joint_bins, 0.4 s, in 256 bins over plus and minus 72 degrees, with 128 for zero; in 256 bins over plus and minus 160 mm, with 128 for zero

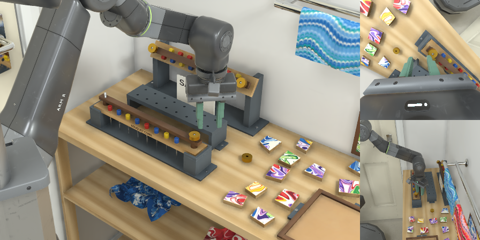R joints 63 47 71 0 62 137, 260 -543 131, 0 0 -100, 35 94 0, 34. Torso joints 394. Camera -747 37 944, 73 -37 -57, -44 -90 1

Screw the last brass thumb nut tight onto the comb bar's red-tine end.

135 141 108 128 135 64 98 128
